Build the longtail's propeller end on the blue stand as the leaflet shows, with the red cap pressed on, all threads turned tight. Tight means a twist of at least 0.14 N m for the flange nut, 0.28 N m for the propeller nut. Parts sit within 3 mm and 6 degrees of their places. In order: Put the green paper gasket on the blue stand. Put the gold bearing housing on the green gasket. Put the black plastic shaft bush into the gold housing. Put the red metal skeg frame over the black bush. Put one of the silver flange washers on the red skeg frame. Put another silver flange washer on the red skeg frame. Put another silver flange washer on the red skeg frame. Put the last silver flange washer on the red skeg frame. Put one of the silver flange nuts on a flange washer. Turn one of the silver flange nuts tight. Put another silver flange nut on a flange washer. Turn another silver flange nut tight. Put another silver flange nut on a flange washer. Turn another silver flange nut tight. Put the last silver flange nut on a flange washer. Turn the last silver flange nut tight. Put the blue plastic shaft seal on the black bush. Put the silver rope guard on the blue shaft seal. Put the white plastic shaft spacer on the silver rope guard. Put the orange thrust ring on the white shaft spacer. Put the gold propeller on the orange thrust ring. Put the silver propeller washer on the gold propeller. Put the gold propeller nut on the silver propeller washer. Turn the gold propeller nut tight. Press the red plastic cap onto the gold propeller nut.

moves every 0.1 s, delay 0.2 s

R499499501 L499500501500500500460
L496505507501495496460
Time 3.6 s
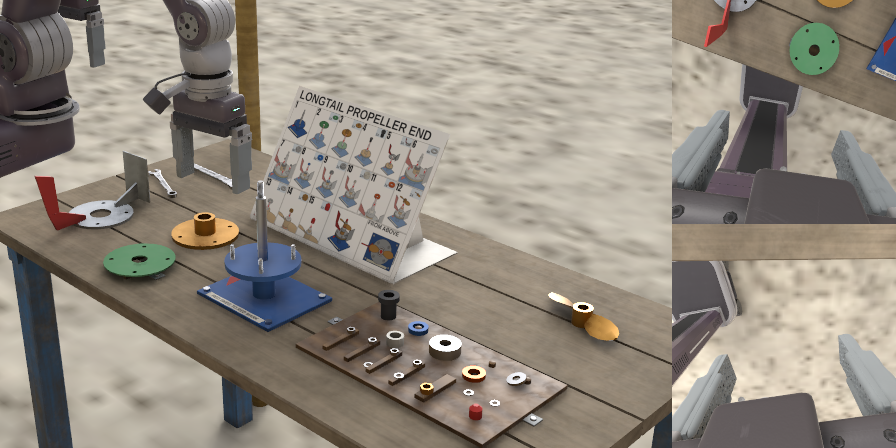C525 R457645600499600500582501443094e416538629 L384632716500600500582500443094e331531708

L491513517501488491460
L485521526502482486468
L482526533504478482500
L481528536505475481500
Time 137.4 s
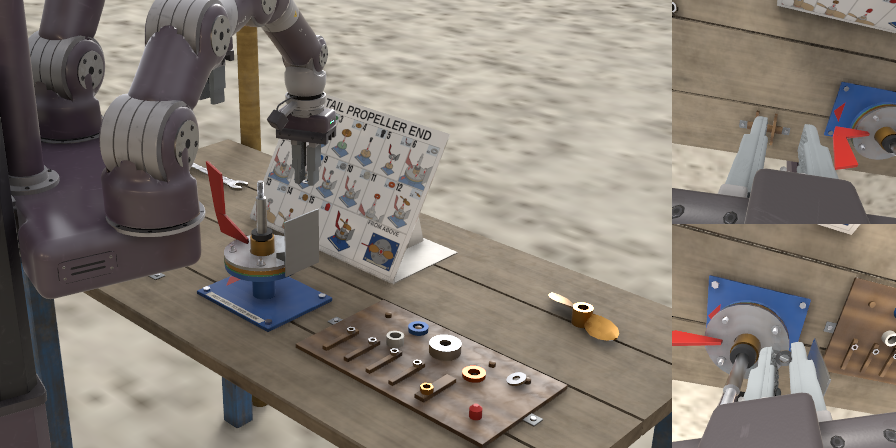C525 R484683689500600499594499467015e465586635 L442659741500600500571500430030e418556695

R466546510501495500500
R474539505501495501500
R485523501
hold
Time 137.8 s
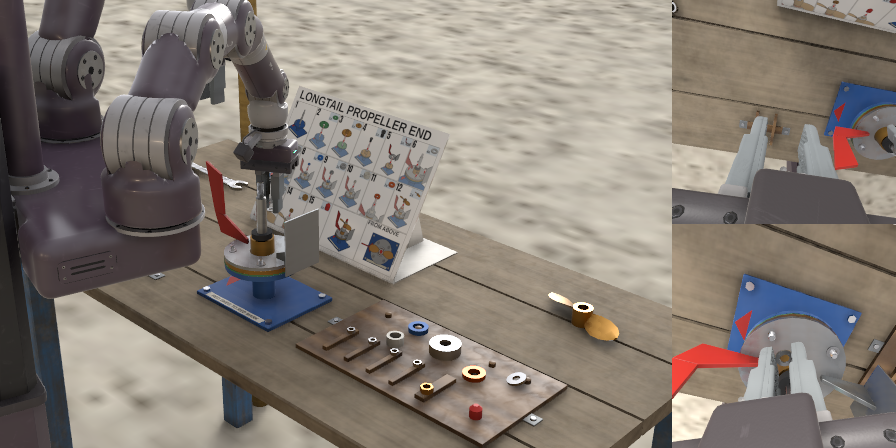C525 R470701695500600499597499474015e458600642 L442659741500600500571500430030e418555695

R499500499
hold
R500500499
R500508499500500499500
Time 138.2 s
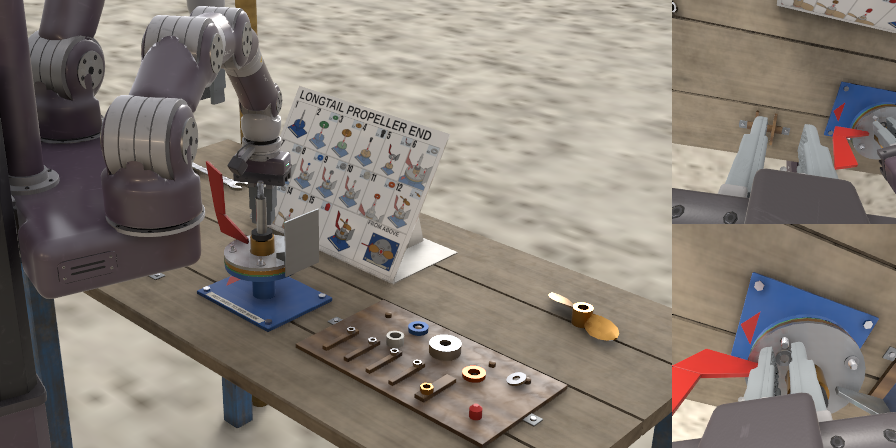C525 R469704695500600500597500475015e457602642 L442659741500600500571500430030e418555695

R500516498
R499513498
hold
R500499499500500500500
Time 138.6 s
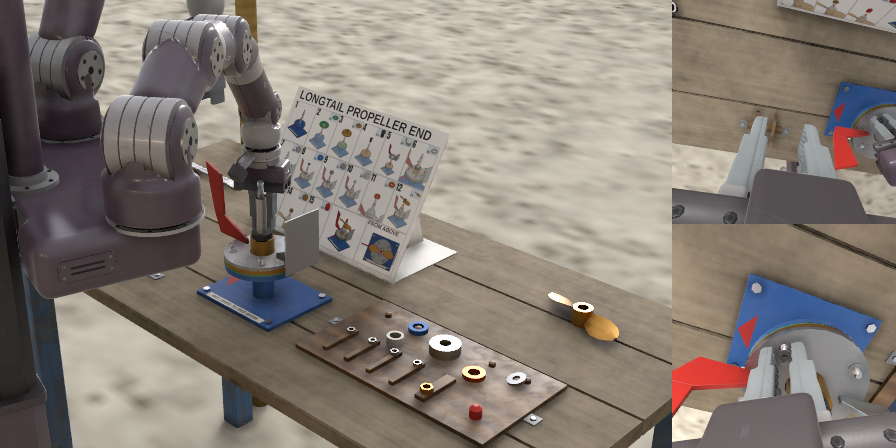C525 R469709695501600499597499475015e457606643 L442659741500600500571500430030e418556695

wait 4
R499498498
hold
hold
R500499498
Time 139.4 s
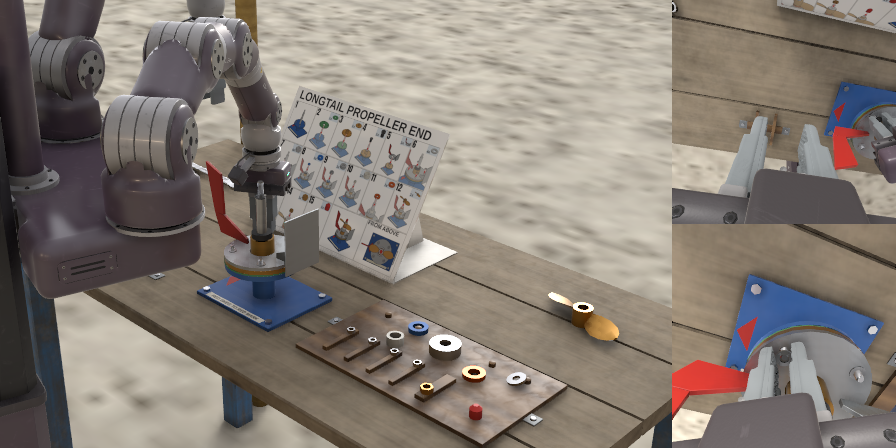C525 R469708695501600499597499475015e457606643 L442659741500600500571500430030e418555695

hold
hold
R500500499
hold
R499501498
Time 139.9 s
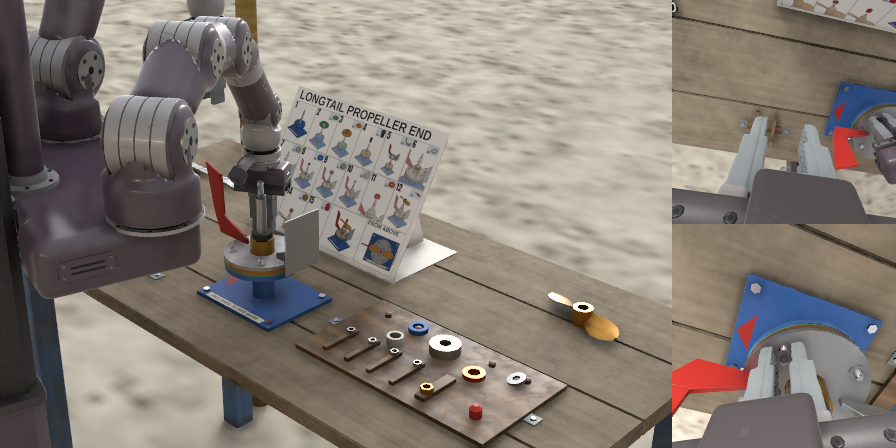C525 R469709695501600499597499475015e457606643 L442659741500600500571500430030e418555695

R499502498
R500503499
R500502499
hold
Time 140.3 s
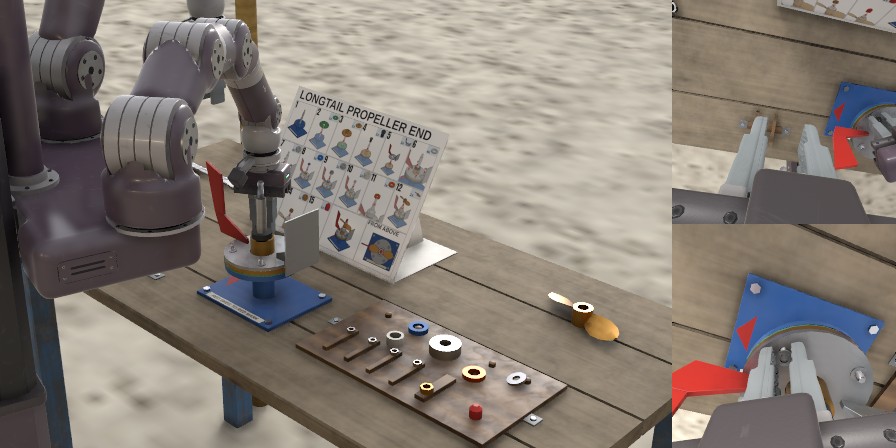C525 R469710695501600499597499475015e457607643 L442659741500600500571500430030e418555695

hold
hold
R500503498
R500507498
R500505499
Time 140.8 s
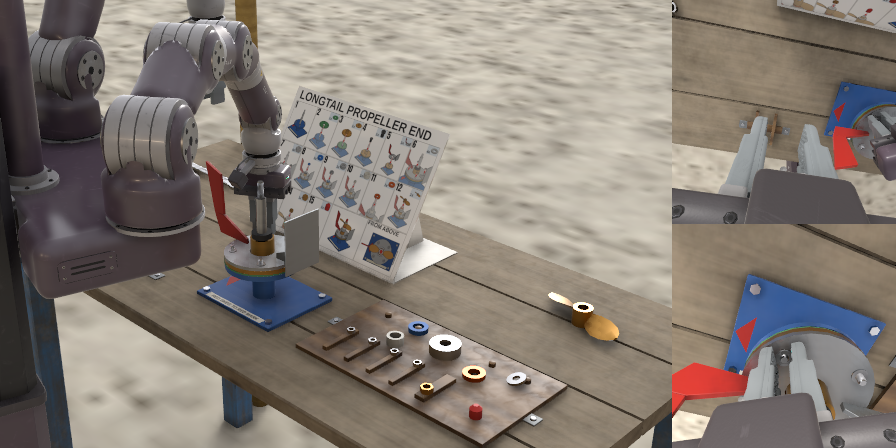C525 R469711694500600499597499475015e457608643 L442659741500600500571500430030e418555695

R499501499500500500510
hold
hold
hold
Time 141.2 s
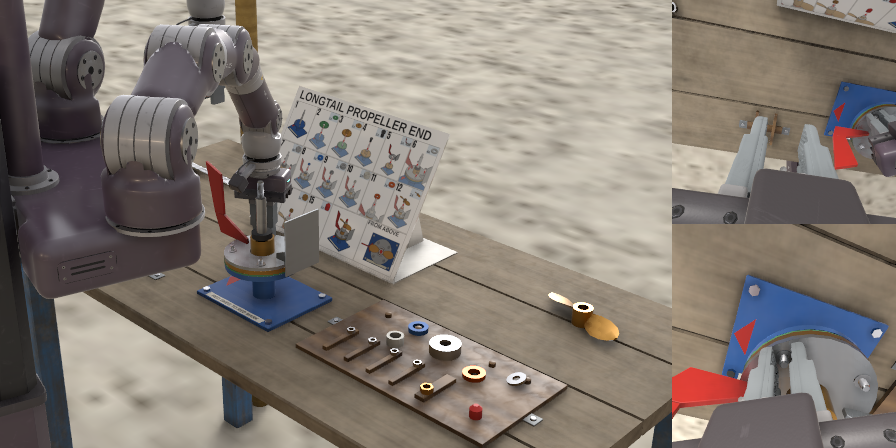C525 R469712694500600499597499475024e458609643 L442659741500600500571500430030e418555695

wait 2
R499488499
R499474499
R500458499501502500500
R500449497500504500500
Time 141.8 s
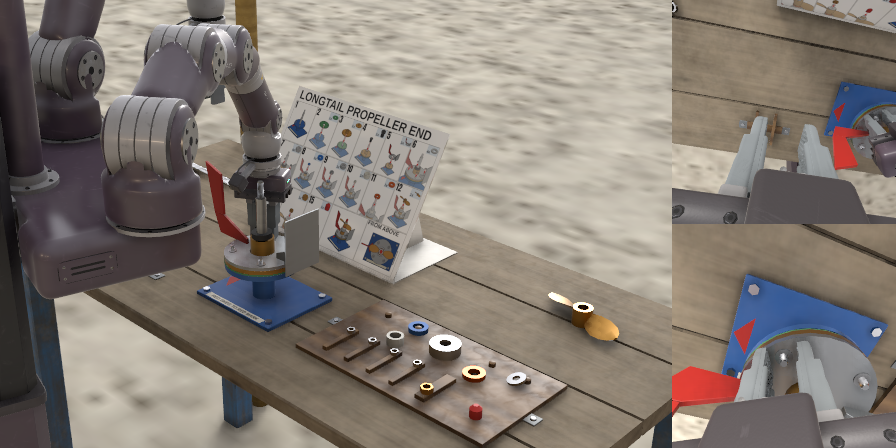C525 R469709695500600499597499475025e457605643 L442659741500600500571500430030e418556695

R500442497500505500500
R502441495500506500500
R511446484499508500500
R521455471499508500500
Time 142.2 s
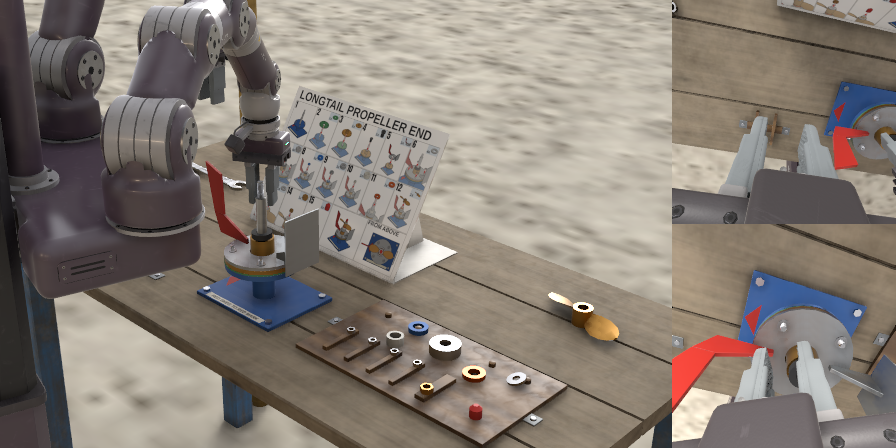C525 R469684694501600501595499468025e457587638 L442659741500600500571500430030e418556695

R530470461499508501500e514469471 Le500500501
R535484454499508501500
R538496451499508500500
R538506452499508499500
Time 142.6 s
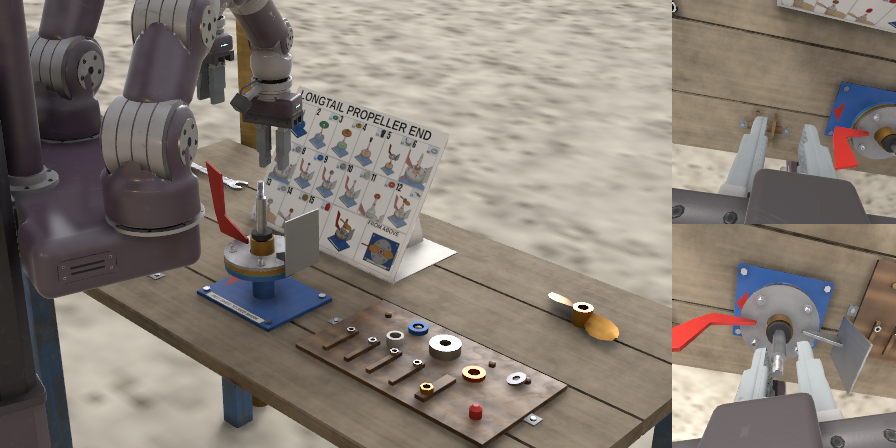C525 R479672682500600500591500458025e462573626 L442659741500600500571500430030e418555695

R535519455499508499500
R531531459500508500500
R527541464500508500500
R524547468499508499500
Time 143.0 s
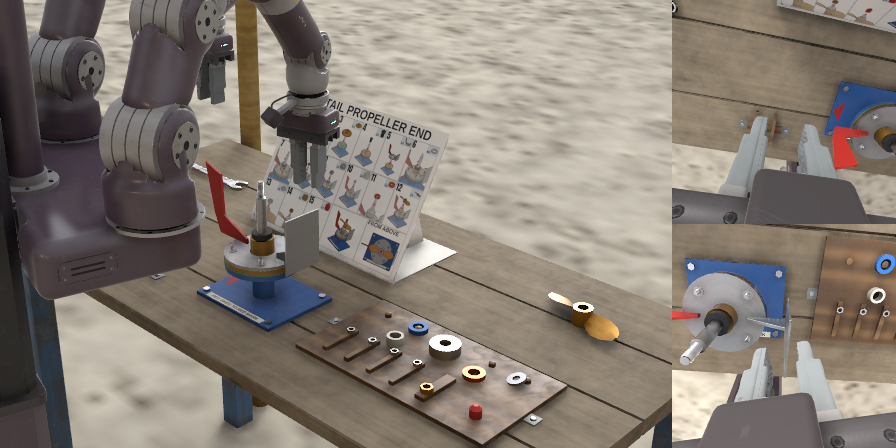C525 R495679661500600500585501447025e471571619 L442659741500600500571500430030e418555695

R521551473499508499500
R518554477500508499500
R515556479500508499500
R513556482501507499500
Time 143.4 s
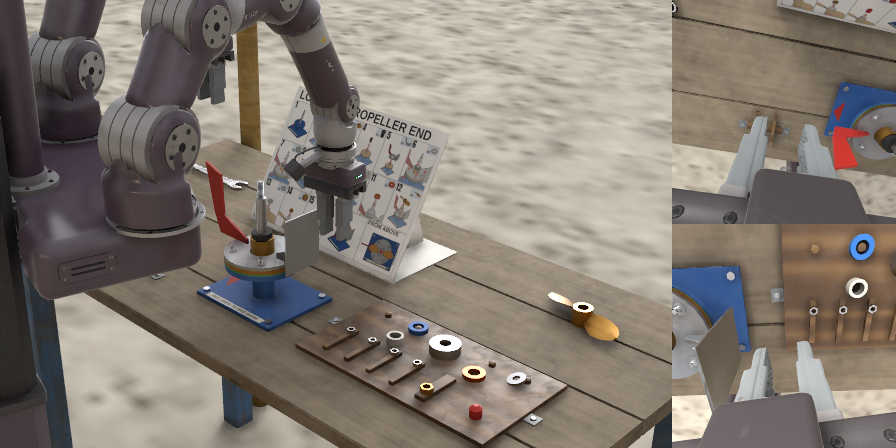C525 R504700650499600499578500437025e481584620 L442659741500600500571500430030e418555695

R511550485501507499500
R508541487500506499500
R505524492
hold
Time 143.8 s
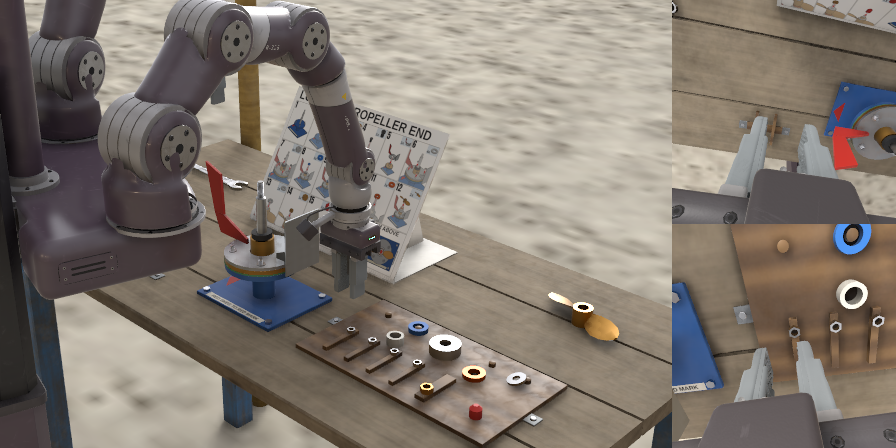C525 R508719645500600500572500430025e488601621 L442659741500600500571500430030e418555695

R500500499
hold
R500501498
R500510498
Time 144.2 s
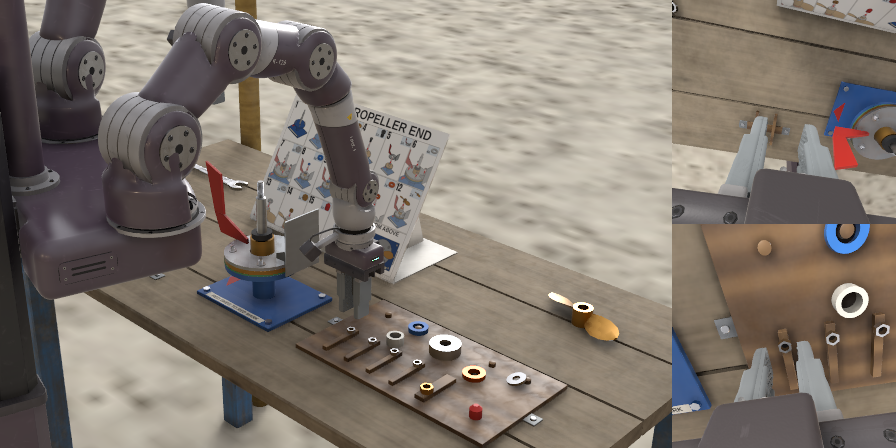C525 R509723644500600500571500429025e488603621 L442659741500600500571500430030e418555695

R500518499501500500500
R500520499
R500516499
R499509499
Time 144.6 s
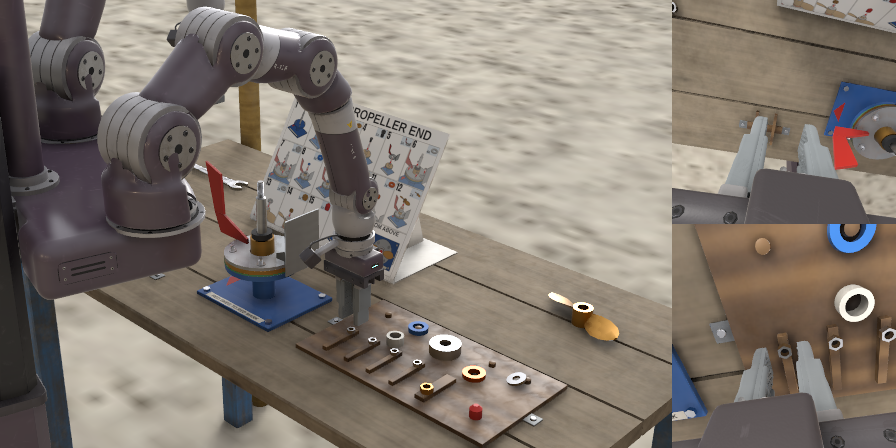C525 R509729644500600500571500430025e489608621 L442659741500600500571500430030e418555695

R499502499
hold
hold
R500499498500500500475
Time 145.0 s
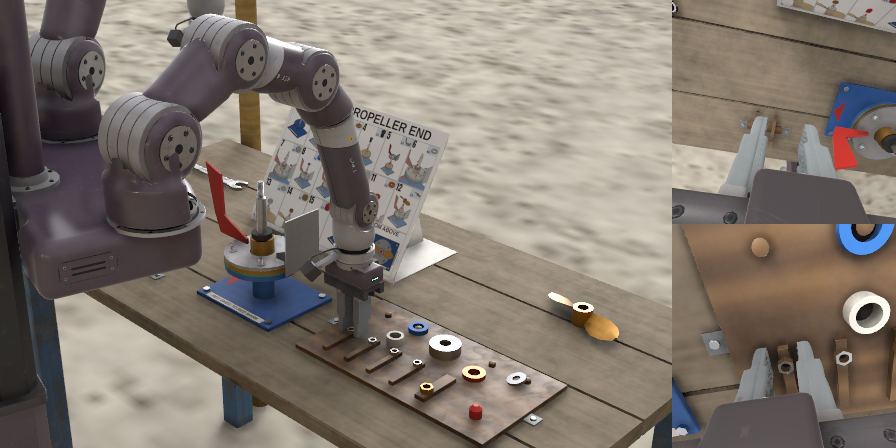C525 R509732644500600500571500430025e489611622 L442659741500600500571500430030e418555695

hold
hold
hold
hold
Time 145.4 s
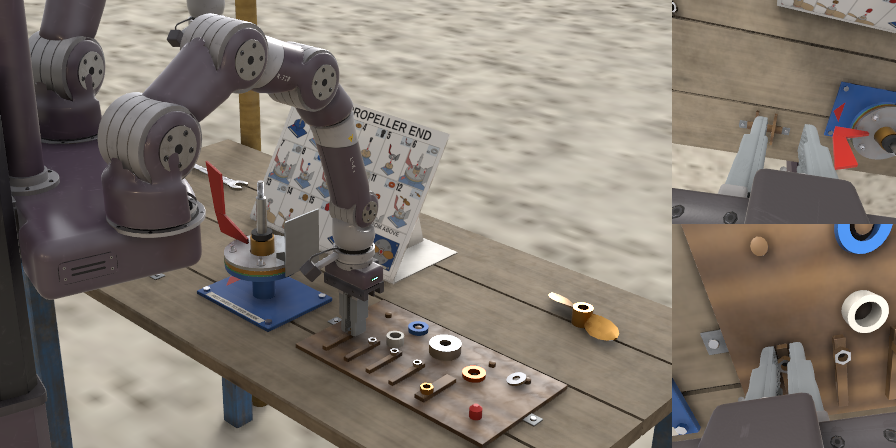C525 R509732644500600500571500430012e489611622 L442659741500600500571500430030e418555695

hold
R499485500
R499470502
R499454509500499500500
R498444515
R497438519
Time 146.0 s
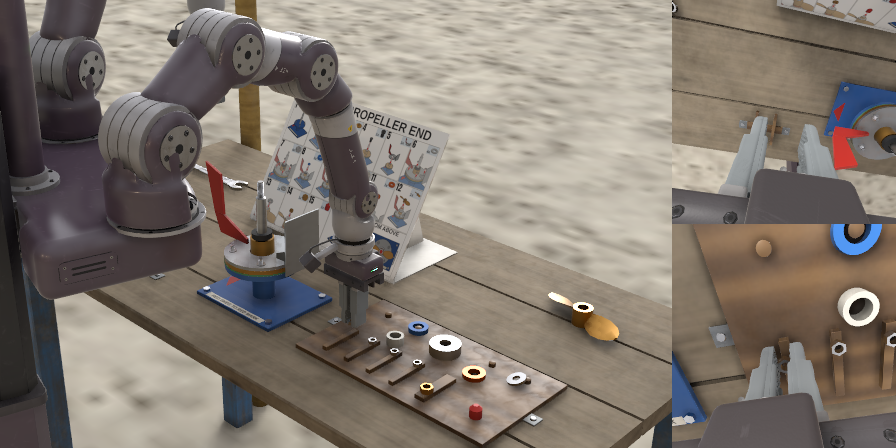C525 R509721645501600501571500430012e487601621 L442659741500600500571500430030e418555695

R497438520499498501500
R498438520
R498438519500498501500
R497438520
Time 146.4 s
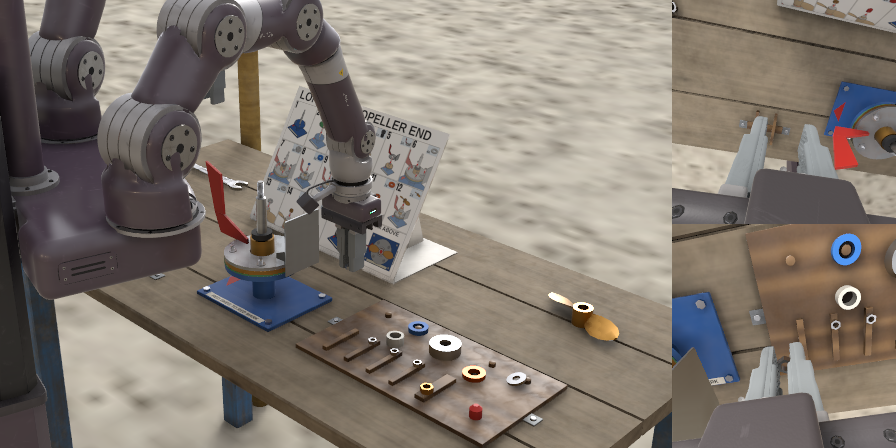C525 R508698653501600500573499431012e481583620 L442659741500600500571500430030e418555695

R495439522500499501500
R491442526500498501500
R485451530
R476483532500499500500
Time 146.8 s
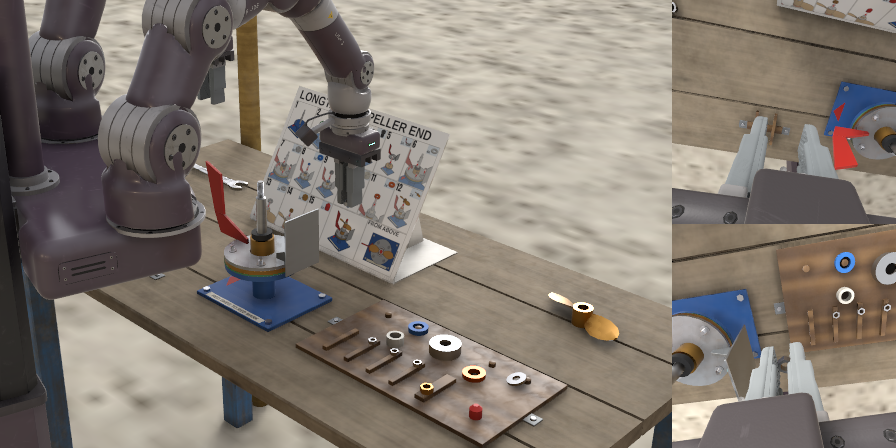C525 R507670664500600500574500433012e475570618 L442659741500600500571500430030e418555695

R469517531500499500500
R469542525500498500500
R472553517
R474558511
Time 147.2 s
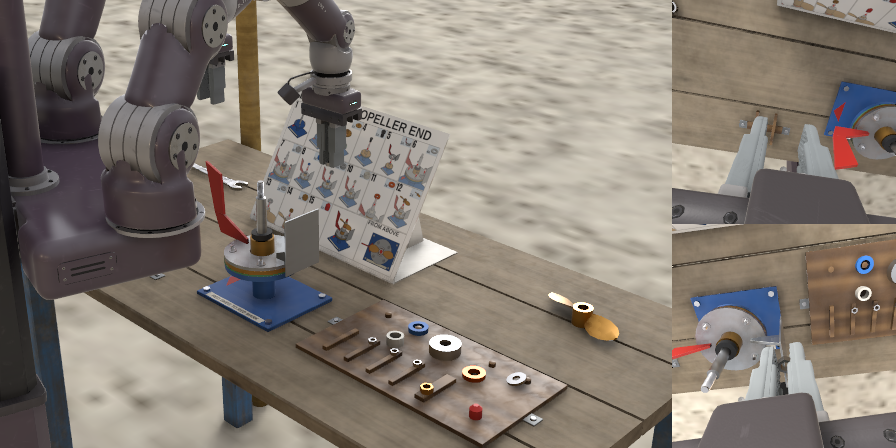C525 R496673677501600499575499434012e470576626 L442659741500600500571500430030e418555695

R476558508502499500500
R480552506502498500500
R483543504
R490525503
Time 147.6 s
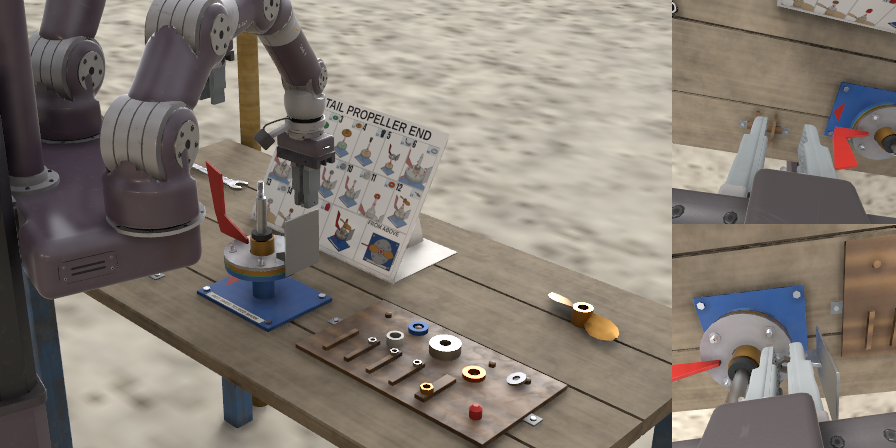C525 R487694680500600499576499435012e467591634 L442659741500600500571500430030e418555695

hold
hold
R499499498
R499501498
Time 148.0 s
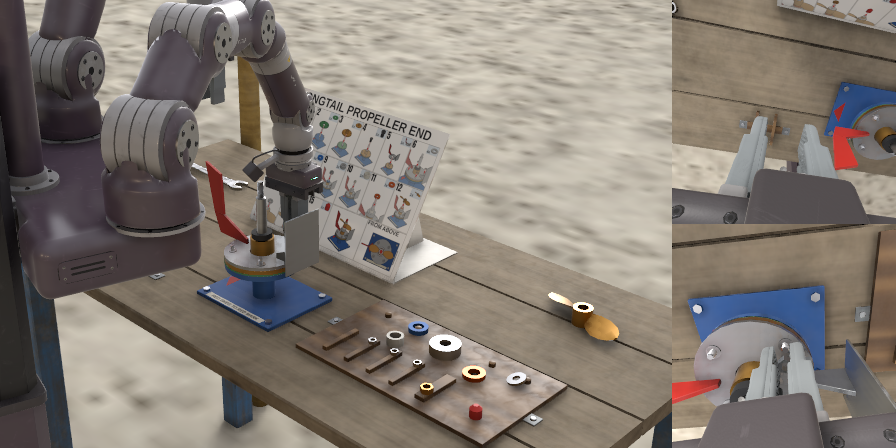C525 R484703682500600500577500436012e466595636 L442659741500600500571500430030e418555695

R500509499499500500500
R500516499
R500514498
R499508498
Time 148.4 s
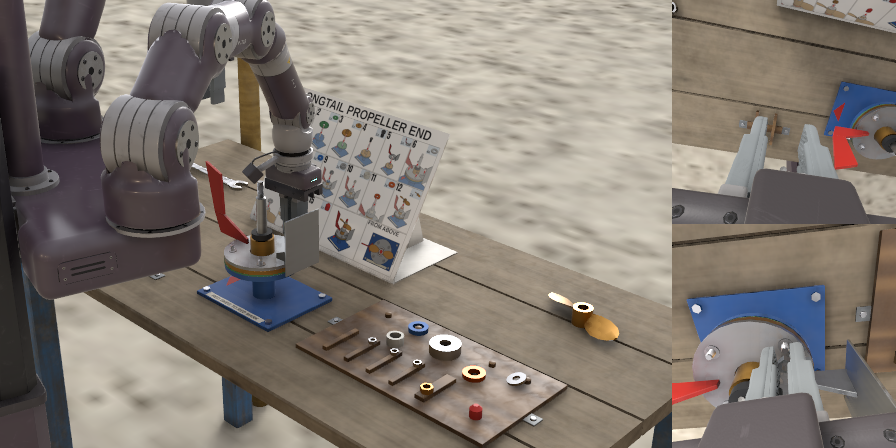C525 R484706682500600499577499436012e467599637 L442659741500600500571500430030e418555695

R499504499
R500504499
R500502498
hold
